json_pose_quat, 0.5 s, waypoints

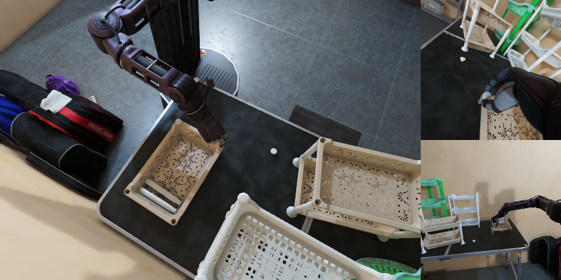R 389 -513 785, 13 15 -98, 91 -41 6, 16, tips 13 25 104, 20 53 105, 5 53 105, -9 34 50, -18 34 45. Camera 506 -802 1475, -18 35 -92, 88 48 1
{"arm": {"position": [0.389, -0.513, 0.785], "rotation": [0.028, -0.834, -0.543, -0.097], "gripper": 0.016, "thumb": [0.013, 0.025, 0.104], "index": [0.020, 0.053, 0.105], "middle": [0.005, 0.053, 0.105], "ring": [-0.009, 0.034, 0.050], "little": [-0.018, 0.034, 0.045]}}

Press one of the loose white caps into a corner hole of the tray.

{"arm": {"position": [0.396, -0.535, 0.780], "rotation": [0.030, -0.860, -0.498, -0.104], "gripper": 0.001, "thumb": [0.013, 0.031, 0.102], "index": [0.020, 0.051, 0.104], "middle": [0.005, 0.050, 0.104], "ring": [-0.009, 0.035, 0.050], "little": [-0.018, 0.033, 0.045]}}
